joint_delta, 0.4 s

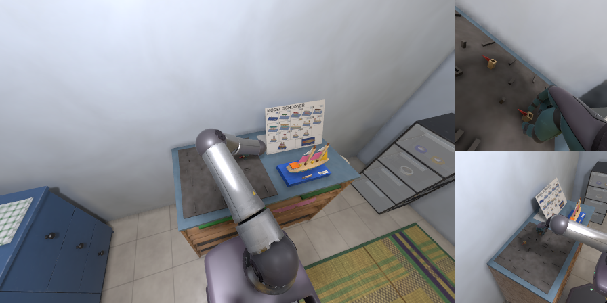R joints -14 72 -51 91 122 45 -99, 643 -154 30, 4 0 -100, 100 -2 4, 13, tips 15 27 124, 16 67 125, 7 43 74, -10 40 66, -21 39 60. Torso joints 725. Base. Head -16 47. Camera 37 132 811, 64 -19 -74, -27 -96 0

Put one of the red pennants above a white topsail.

R499500500499499499501493t500504500i500494500m500500500r500500500l500500500
